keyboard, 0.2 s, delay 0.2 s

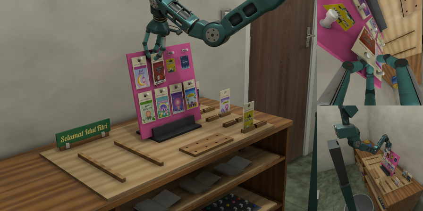R -40 309 1669, -28 96 -1, -33 -11 -94, 13, tips 0 -9 153, 24 14 152, -8 4 153. Base. Camera 676, -1 30 95, 100 4 0

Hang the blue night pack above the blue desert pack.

> a1 r6 w1 i3 e2 j3 x1
